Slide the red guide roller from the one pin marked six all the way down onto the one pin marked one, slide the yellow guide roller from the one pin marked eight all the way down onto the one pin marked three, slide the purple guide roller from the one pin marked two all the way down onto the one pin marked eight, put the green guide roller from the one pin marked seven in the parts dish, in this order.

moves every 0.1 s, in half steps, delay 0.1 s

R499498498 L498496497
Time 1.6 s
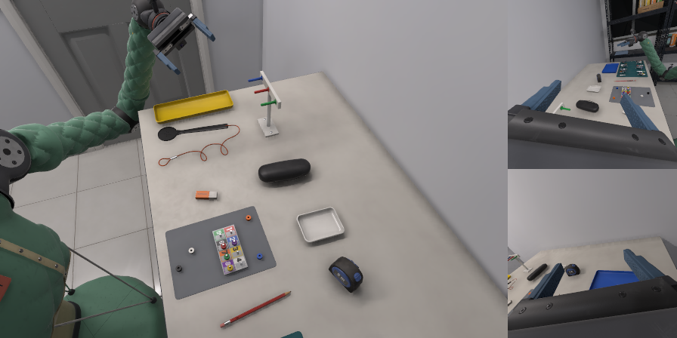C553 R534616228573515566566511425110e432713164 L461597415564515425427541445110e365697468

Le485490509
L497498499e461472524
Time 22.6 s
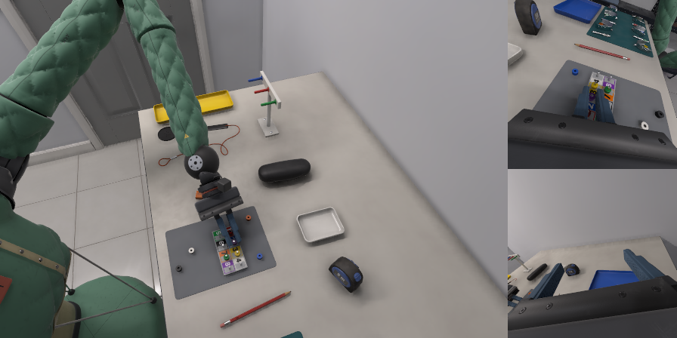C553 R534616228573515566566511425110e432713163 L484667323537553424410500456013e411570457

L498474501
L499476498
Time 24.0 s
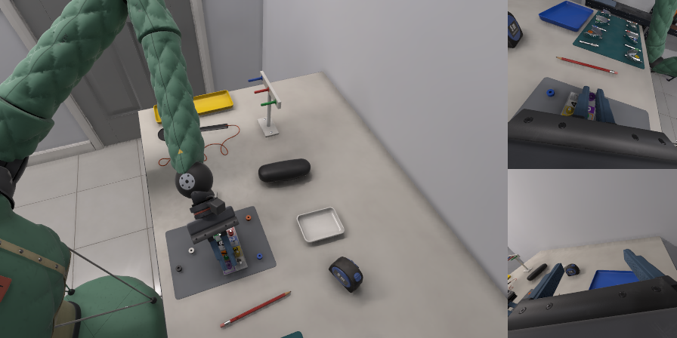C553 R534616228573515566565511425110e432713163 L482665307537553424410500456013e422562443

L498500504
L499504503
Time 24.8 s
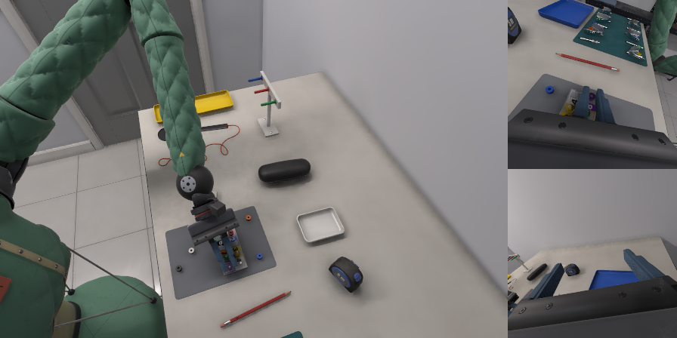C553 R534616228573515566566511425110e432713163 L482669307537553424410500456013e424565444

L498508501
L498504501
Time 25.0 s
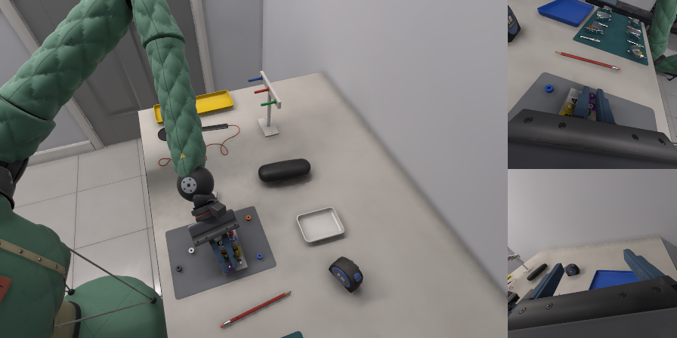C553 R534616228573515566566511425110e432713163 L482670307538553424410500456013e424566444

hold
hold
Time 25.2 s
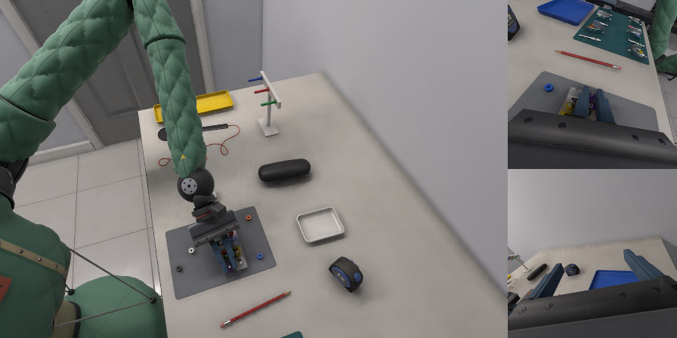C553 R534616228573515566566511425110e432713163 L482670307537553424410500456013e425567444

L497498502500500500510
L497498502500500500506
hold
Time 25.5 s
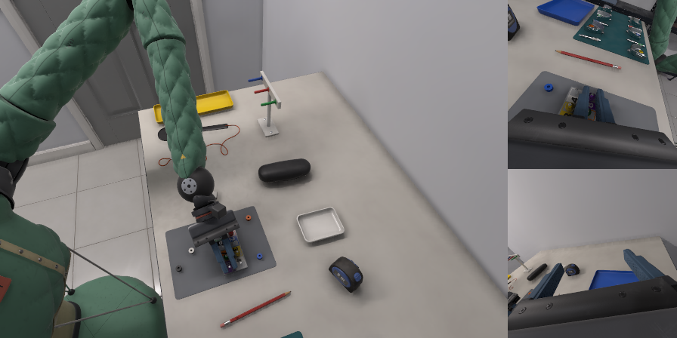C553 R534616228573515566566511425110e432713163 L482670307537553424410500456016e425566444

hold
L498494501
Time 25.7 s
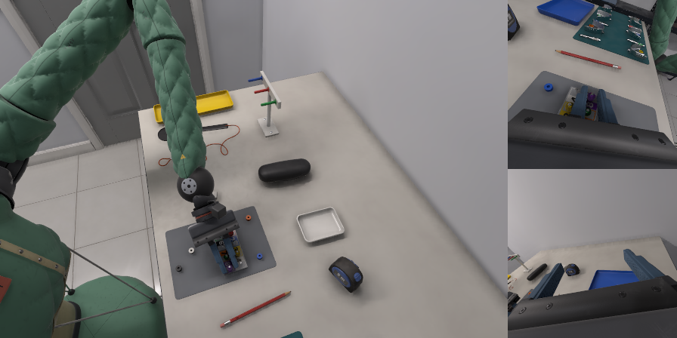C553 R534616228573515566566511425110e432713163 L482670307537553424410500456019e425566444

L498488501
L498480501
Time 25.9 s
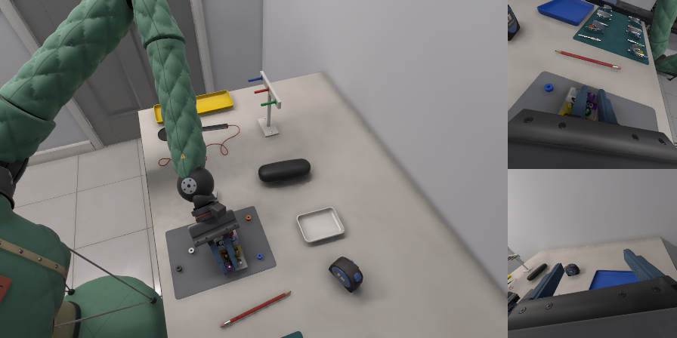C553 R534616228573515566566511425110e432713163 L482669307537553424410500456019e424566444

L498474501
L495474508
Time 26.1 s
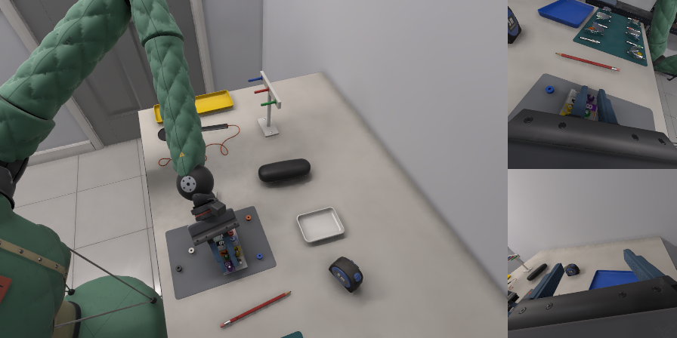C553 R534616228573515566566511425110e432713163 L482666307537553424410500456019e423564444

L490478522
L487488533
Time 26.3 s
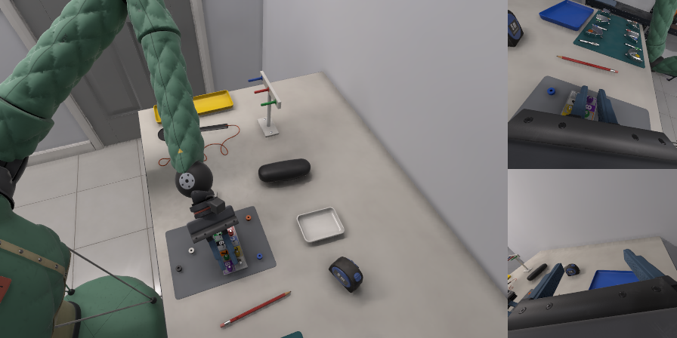C553 R534616228573515566566511425110e432713163 L481664309537554424410500456019e420562446

L487502533
L491508524
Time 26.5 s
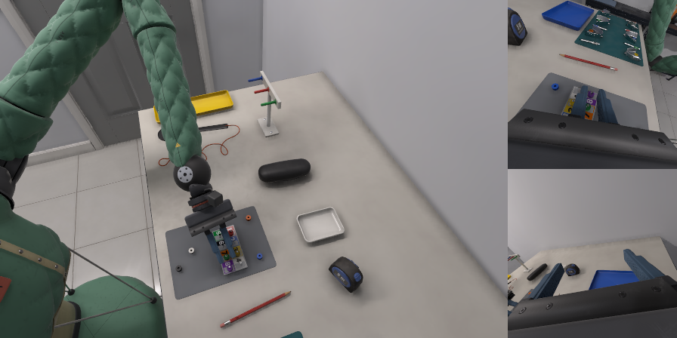C553 R534616228573515566566511425110e432713163 L480665313537553424410500456019e417563449

hold
hold
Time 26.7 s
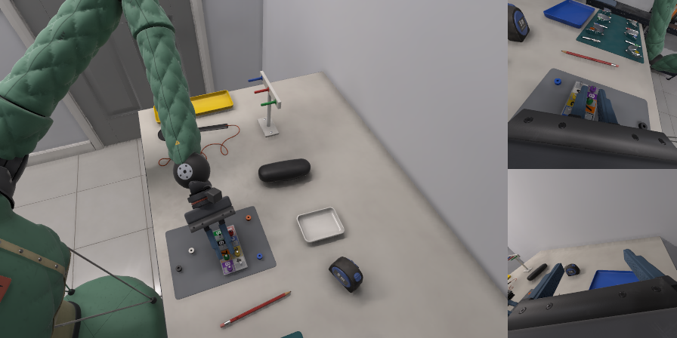C553 R534616228573515566566511425110e432713163 L480666314537553424410500456019e416564450

hold
hold
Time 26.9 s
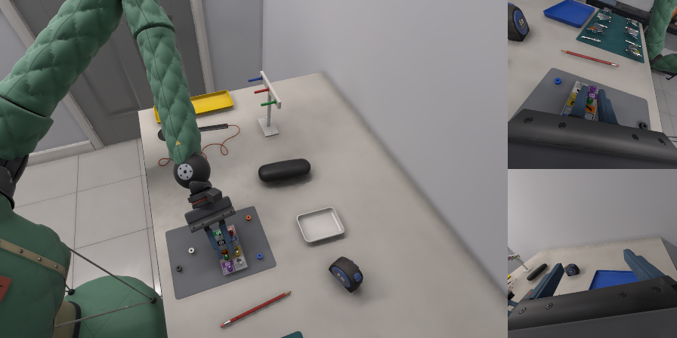C553 R534616228573515566566511425110e432713163 L480666314537553424410500456019e416564450

L498504501
L498512501
